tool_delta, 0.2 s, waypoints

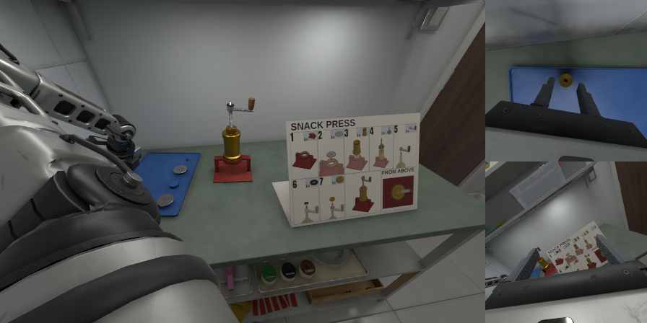R 361 14 54, 5 7 100, 95 31 -7, 110. L -409 402 453, -34 94 7, 22 0 98, 43. Base. Head 50 36. Camera 1232, 0 59 81, 100 0 0

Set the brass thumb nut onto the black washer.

R500500500 L498501513 E499500
